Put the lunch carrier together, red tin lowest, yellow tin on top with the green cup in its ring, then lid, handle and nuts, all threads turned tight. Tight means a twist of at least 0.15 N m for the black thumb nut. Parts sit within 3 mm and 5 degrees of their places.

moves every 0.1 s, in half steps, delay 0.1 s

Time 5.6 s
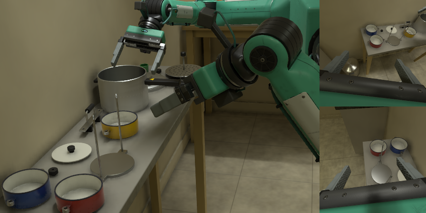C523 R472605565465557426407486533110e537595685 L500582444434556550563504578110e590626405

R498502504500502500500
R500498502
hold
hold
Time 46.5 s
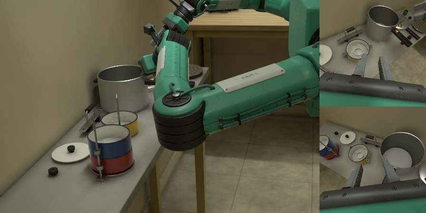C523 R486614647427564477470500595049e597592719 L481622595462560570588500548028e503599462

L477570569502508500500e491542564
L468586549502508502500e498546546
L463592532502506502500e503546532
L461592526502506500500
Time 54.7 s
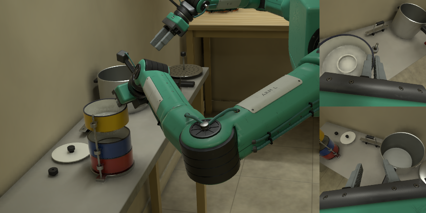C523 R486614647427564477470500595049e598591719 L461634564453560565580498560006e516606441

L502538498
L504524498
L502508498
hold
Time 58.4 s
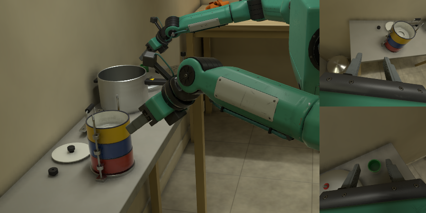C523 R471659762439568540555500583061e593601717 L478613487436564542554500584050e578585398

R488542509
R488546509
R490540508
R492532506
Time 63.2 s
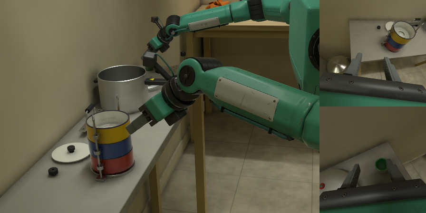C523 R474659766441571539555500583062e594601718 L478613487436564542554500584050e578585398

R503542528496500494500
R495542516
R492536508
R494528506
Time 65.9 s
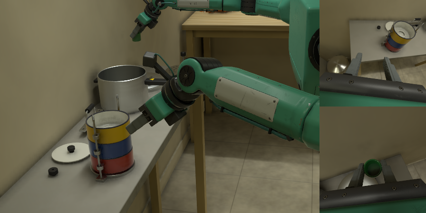C523 R461628752441575530545500589039e586594716 L478613487436564542554500584050e578585398

R471422423500490502500
R475430415500490500500
R478444405500490500500
R480458399500490500500
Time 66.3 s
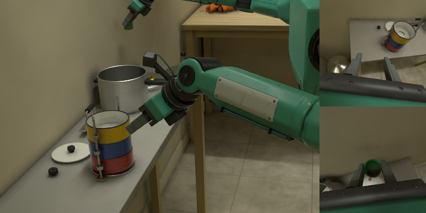C523 R455610735438574525538500592039e579590715 L478613487436564542554500584050e578585398

R482472393500490500500e474490491
R484482391500490500500
R487490389498492500500
R489496387498492500500
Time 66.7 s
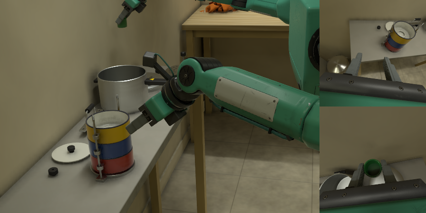C523 R451605712436574521532500595039e575589713 L478613487436564542554500584050e578585398

R489498387500490500500
R491500388500490500500
R491498388500492500500
R491498388500492500500e453494476
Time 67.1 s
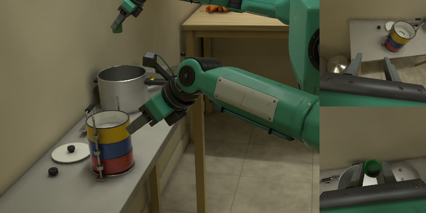C523 R449605692435574518527500596039e570589711 L478613487436564542554500584050e578585398

R489498389500490500500
R489498389498490500500
R491498388498492500500
R491498388500492500500
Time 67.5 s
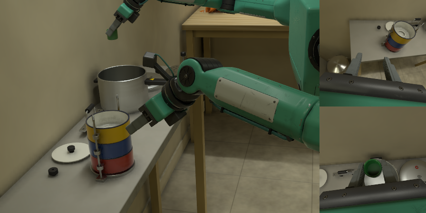C523 R446605665435575513520501598039e558589704 L478613487436564542554500584050e578585398

R491498390500490500500 L502498500
R491498390500490500500
R491498390500492502500e442492452
R489498389500492502500e444492448 Le494500502
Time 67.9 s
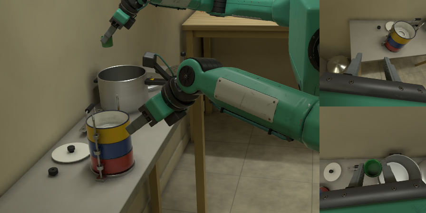C523 R443605642434575509513500599039e546589695 L478613487436564542554500584050e578586398

R490496392500490500500
R490496392498490500500
R493502390500492500500
R491500390500492500500
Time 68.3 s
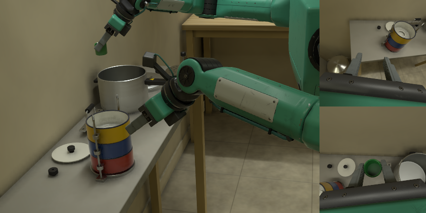C523 R441605619433574504507501600039e535588683 L478613487436564542554500584050e578585398

R495502390500490502500
R498508392500490502500
R504516392500492500500
R508522394498492500500
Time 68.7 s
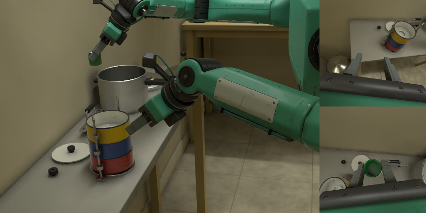C523 R439606595433574500501500600039e525589668 L478613487436564542554500584050e578585398

R512532396498490500500
R518540401500490502500e474514441
R526548405500490500500
R532552411500490500500
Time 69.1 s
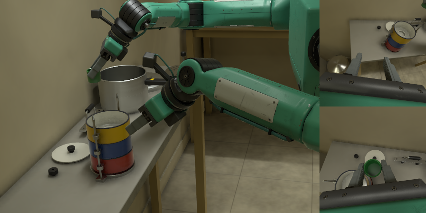C523 R442614573433574496494500600039e520592656 L478613487436564542554500584050e578585398

R531554417500492500500
R527548425500494502500
R522536441
R516522463498498500500
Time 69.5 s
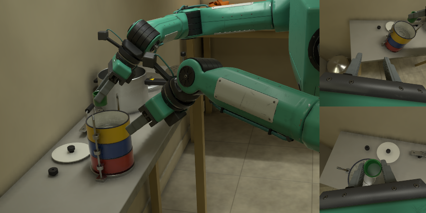C523 R447625556433574493489500599039e517597646 L478613487436564542554500584050e578585398

R511510482
hold
hold
hold
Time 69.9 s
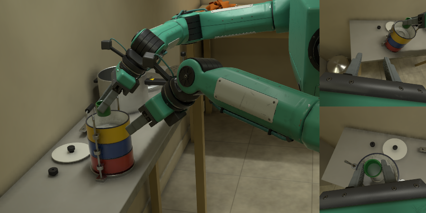C523 R449627552433574492489501599039e517598644 L478613487436564542554500584050e578585398

hold
R502498502
R502498504
hold
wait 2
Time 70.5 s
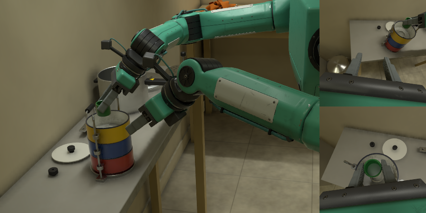C523 R449627552433574492489501599039e517598644 L478613487436564542554500584050e578585398

R510510504
R518524505
R514544505
R506556504
R502554504
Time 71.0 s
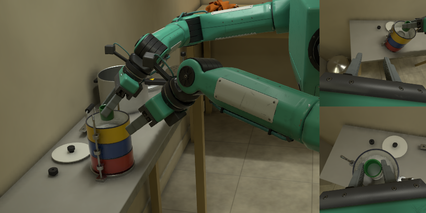C523 R451634553433574492489501599039e518603645 L478613487436564542554500584050e578585398

R502540502
R504526502
R504516502
R504508502
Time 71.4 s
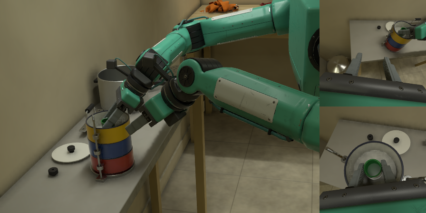C523 R451642553433574492489501599039e519607646 L478613487436564542554500584050e578585398

hold
R502500500502500498500
hold
hold
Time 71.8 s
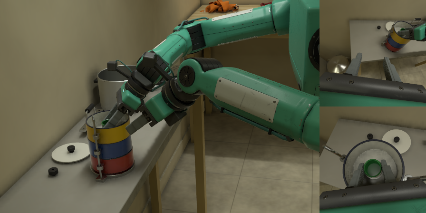C523 R451643553434575492489500599039e518607645 L478613487436564542554500584050e578585398

R502500502500500500515
hold
hold
hold
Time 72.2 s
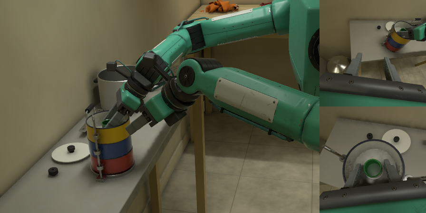C523 R451643553434575493489500599054e518607645 L478613487436564542554500584050e578585398

R504494502
R510476502
R514454503
R514428505e494460506
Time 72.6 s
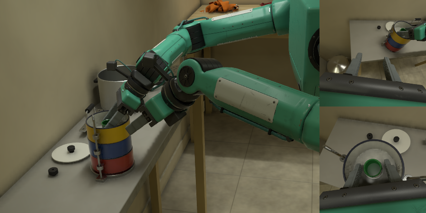C523 R451642553434575492489500599054e518606645 L478613487436564542554500584050e578585398

R508410504498498502497
R490396506498496504500
R472394507500494504496
R462394506500494504500
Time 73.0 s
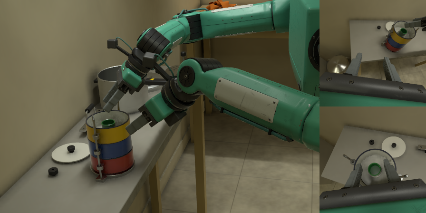C523 R451622554433573490487501599049e517594647 L478613487436564542554500584050e578585398

R458396508498494504500
R447404518498494504500
R437414529498492506500
R426434543498492506500
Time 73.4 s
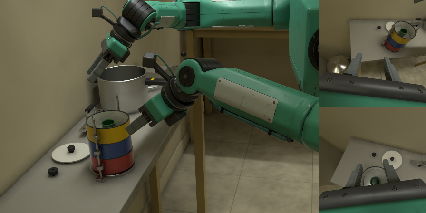C523 R440601556432572487482501598049e516584646 L478613487436564542554500584050e578585398

R418450553498492506497
R413472560500492506500
R415490563500492506500
R421514565498492506500
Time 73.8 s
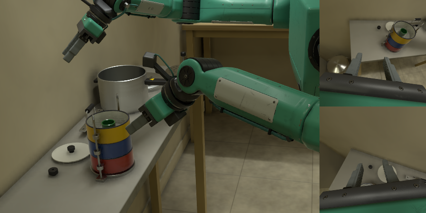C523 R425593565430569483477501597046e517582647 L478613487436564542554500584050e578585398

R431540561498492506500
R454572548498492508500
R477594533498492508500
R499606518500492506500
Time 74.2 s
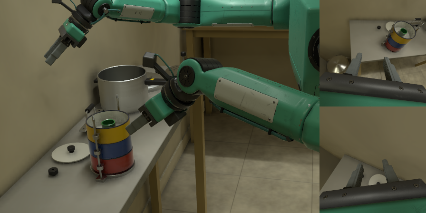C523 R410604578428566477470501595046e518591651 L478613487436564542554500584050e578585398

R514604505500492506500
R524606499498492506500
R528606495498494504500
R528608497500494504500
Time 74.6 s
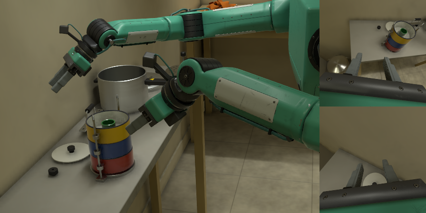C523 R412626579427563472465501594046e522605657 L478613487436564542554500584050e578585398

R526606495498494504500e520556511
R526604497498494504500
R526594499500494504500
R522574497500496502500
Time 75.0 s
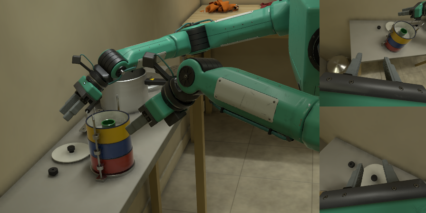C523 R416646578427561469462500592046e525614659 L478613487436564542554500584050e578585398

R514550499
R508524500
hold
hold
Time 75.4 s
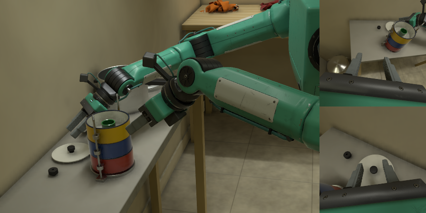C523 R419658577427560468460500592046e528621659 L478613487436564542554500584050e578585398

hold
hold
R500514498
R498532494
R494542492
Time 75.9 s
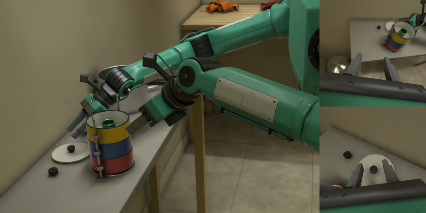C523 R419660577427560468460500592046e528623657 L478613487436564542554500584050e578585398

R492542494
R490538496
R492530498
R496516500
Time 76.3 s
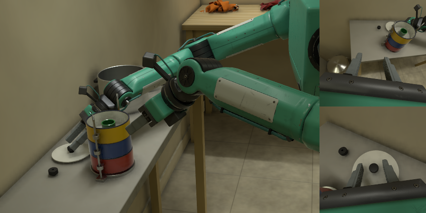C523 R416669575427560468460500592046e528626653 L478613487436564542554500584050e578585398

hold
hold
R504496500500498500460
R502496502500498500460
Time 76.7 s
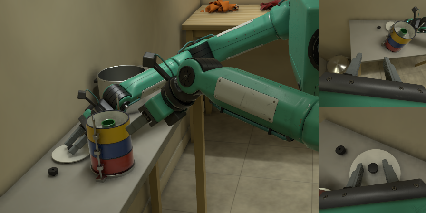C523 R416670575427560468460500592046e528626653 L478613487436564542554500584050e578585398

R502496502500500500460
R502498502500500500477
hold
hold
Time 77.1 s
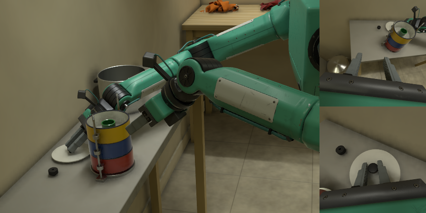C523 R416670575427560468459500591023e528626653 L478613487436564542554500584050e578585398

R504476502
R504450502e492474510
R502418500e487458513
R502398502e487452515
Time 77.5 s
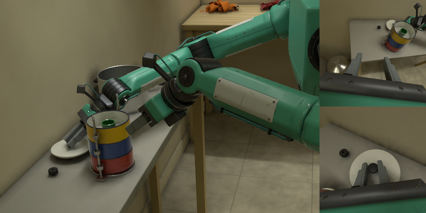C523 R416662575427560468459500591023e526622655 L478613487436564542554500584050e578585398

R502386502e485448513
R502384502e486444511
R502384502e486444507
R502382502e486442503
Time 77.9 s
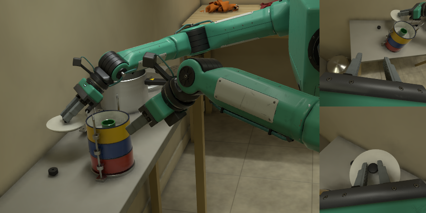C523 R416641575427561468459500591023e524613658 L478613487436564542554500584050e578585398

R502384502e488442502
R504386502e488444498
R508386498e490442498
R514386495
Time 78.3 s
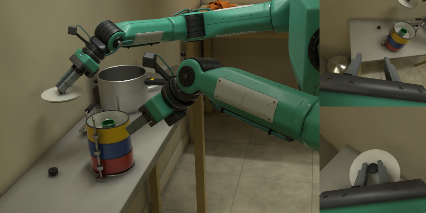C523 R416617575427561468459500591023e522601659 L478613487436564542554500584050e578585398

R529392487
R545398478
R565420467
R582442459498502500500
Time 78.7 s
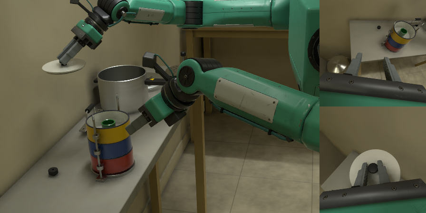C523 R425594570427561468459500591023e521588659 L478613487436564542554500584050e578585398

R594466452
R598486450500500500500
R600506448
R596522448
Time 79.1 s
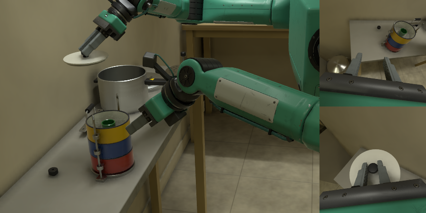C523 R445590560427560468460500592023e521586659 L478613487436564542554500584050e578585398

R586546454
R572570463e498532494
R543592480
R520604493
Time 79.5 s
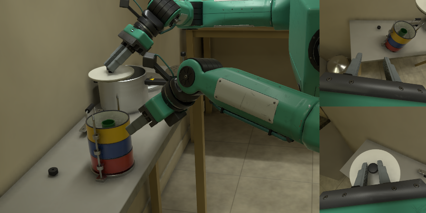C523 R459601552427560468460500592023e520590658 L478613487436564542554500584050e578585398

R506604500
R504594502
R504574502
R504548500
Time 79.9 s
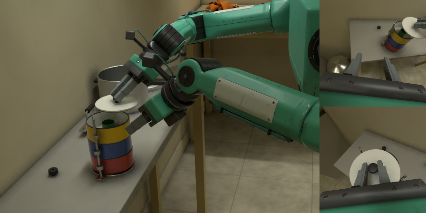C523 R460624552427560468460500592023e523605659 L478613487436564542554500584050e578585398

R504522500
hold
hold
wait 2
R480496505
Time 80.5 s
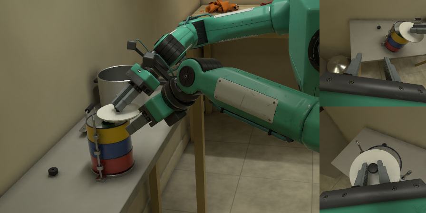C523 R460627551427560468460500592023e523607659 L478613487436564542554500584050e578585398

R462498508e496490494
R458510508
R470522507
R486526505
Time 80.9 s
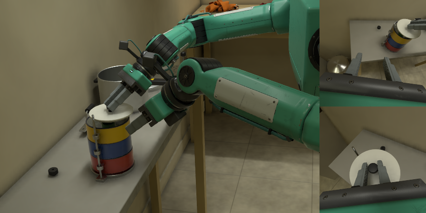C523 R453628552427560468460500592023e523606658 L478613487436564542554500584050e578585398

R496518504
R502508502502500500500
hold
hold
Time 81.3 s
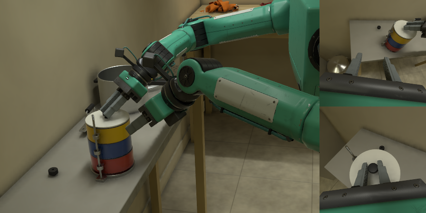C523 R451632552427561468460499592023e523608657 L478613487436564542554500584050e578585398

hold
R502500502500500500515 L495498522496502502500
R504496502 L488498548492508504500
R508480504 L479500573486512505500
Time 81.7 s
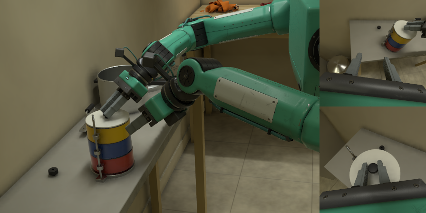C523 R451632552427561468460499592024e523608657 L477613488436564542555501584050e577585398

R514458509500500500509 L472498589484516507497
R515430513 L470498599482518507500
R519416519500502500503e496452512 L470498603482518509500
R528430547e510458538 L470498603482518509500e383514565
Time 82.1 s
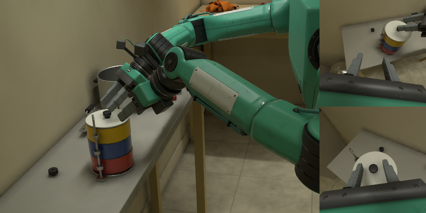C523 R453622554427561469460499592050e522601660 L470613508438567541565514575047e549591409

R539456578500504498500e529476567 L470498603482518509500e389508571
R544478598e545492584 L470496605482518509500e397506578
R546490600500504498500e552498586 L470498605482518509497e403504582
R546496598e558498586 L470498601482518507497
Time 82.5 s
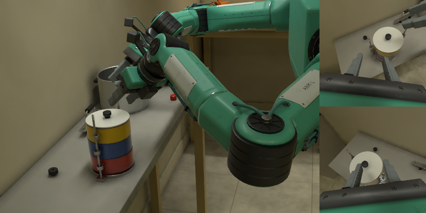C523 R461614570427561470462500593050e531598676 L463613530439568540572527563046e527592425

R546498598500502498500e565498583 L470500599482518507500
R546498598500502498500e573502583 L470498601484520509500
R546500598500504498500e577500579 L470498603484520509500
R546500598e583496576 L468500603482518509500
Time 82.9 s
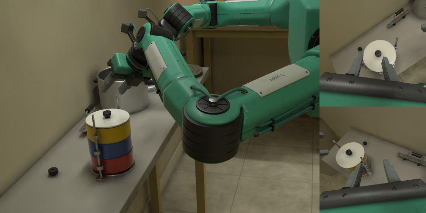C523 R469614588427562471463500593050e541598689 L457614548441570540578537550044e515591439

R546498598500502500500e591494574 L468504601482518509500
R546500598500502498500e597488570 L468510601482518509500
R546500596500504498500 L470516597482518509497
R546498596 L470524595482520509497
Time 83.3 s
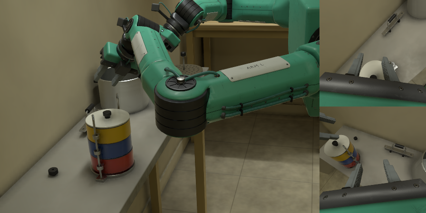C523 R478614609427563473465500594050e561596705 L449615570442572538581548534044e503589460

R546498596500502498500 L470530593482520509500
R544498596500502498500 L470538591484520509500
R544500594500504498500 L472548587484520509500
R546500594 L473556581482518509500
